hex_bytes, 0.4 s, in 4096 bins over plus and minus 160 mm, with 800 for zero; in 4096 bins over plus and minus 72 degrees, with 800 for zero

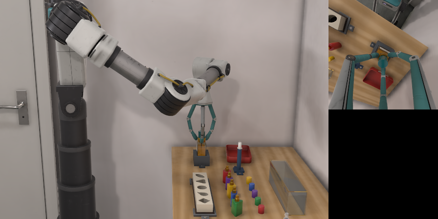R 150 580 1704, -1 100 0, 2 0 100, 32, tips 0 -22 200, 19 11 199, -20 11 199. Base. Camera 684, 0 26 97, 100 0 0

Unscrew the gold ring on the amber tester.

800800800800800800EEC8008CB7AD70476C79290776A793800800800
